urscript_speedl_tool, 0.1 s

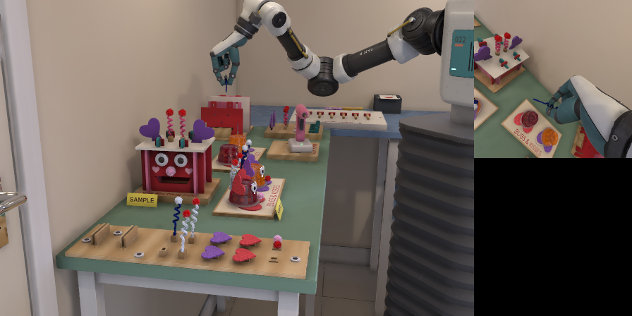R -31 173 1451, 6 100 2, -100 6 -2, 0, tips 15 37 124, 16 56 125, 7 45 62, -10 42 56, -22 42 51. Base. Camera 434, 0 27 96, 100 0 0

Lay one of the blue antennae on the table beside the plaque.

speedl(in_tool([0.000, -0.004, -0.002, 0.00, 0.00, 0.00]), a=5)
rq_move(254)
set_thumb([0.000, 0.000, 0.000])
set_index([0.000, 0.000, 0.000])
set_middle([0.000, 0.000, 0.000])
set_ring([0.000, 0.000, 0.000])
set_little([0.000, 0.000, 0.000])
set_base([-0.052, -0.067, 0.00])
